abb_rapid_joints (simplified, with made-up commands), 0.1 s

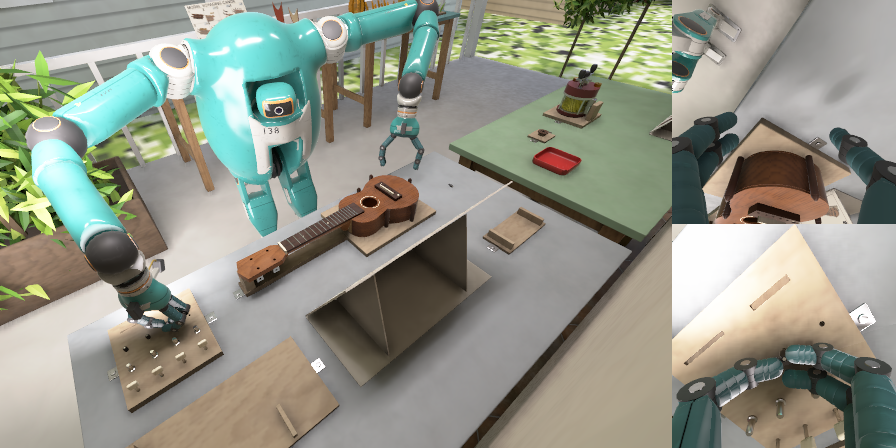R joints 63 74 -66 73 91 -73 -47, 493 -476 21, 0 0 -100, 50 87 0, 0, tips 0 -10 129, 12 10 131, -12 6 129. L joints 58 98 -72 134 -102 47 94, 332 306 59, 18 -21 -96, 77 64 0, 89, tips 0 54 145, 12 -53 147, -12 -53 147. Torso joints 477. Base. Camera 1004 -347 646, -63 37 -68, 54 84 -3
T_ROB_R: MoveAbsJ [62.6,74.3,-66.3,73.4,90.7,-72.7,-47.5], v10, fine, tool0;
T_ROB_R: g_MoveTo 0.1;
T_ROB_R: Set_thumb [0.0,-9.6,129.2];
T_ROB_R: Set_index [11.5,9.6,131.2];
T_ROB_R: Set_middle [-11.5,5.5,128.9];
T_ROB_L: MoveAbsJ [57.6,98.4,-72.2,133.9,-102.1,47.4,94.3], v10, fine, tool0;
T_ROB_L: g_MoveTo 89.4;
T_ROB_L: Set_thumb [0.0,53.8,145.3];
T_ROB_L: Set_index [11.5,-52.9,146.7];
T_ROB_L: Set_middle [-11.5,-52.6,146.6];
Set_torso [477.1];
Set_base [0.0,0.0,0.0];

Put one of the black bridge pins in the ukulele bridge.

T_ROB_R: MoveAbsJ [62.9,74.6,-66.2,73.7,90.8,-73.1,-47.3], v30, fine, tool0;
T_ROB_R: g_MoveTo 0.0;
T_ROB_R: Set_thumb [0.0,-6.8,127.5];
T_ROB_R: Set_index [11.5,6.3,129.0];
T_ROB_R: Set_middle [-11.5,4.7,128.7];
T_ROB_L: g_MoveTo 89.3;
T_ROB_L: Set_index [11.5,-52.9,146.9];
T_ROB_L: Set_middle [-11.5,-53.0,146.8];
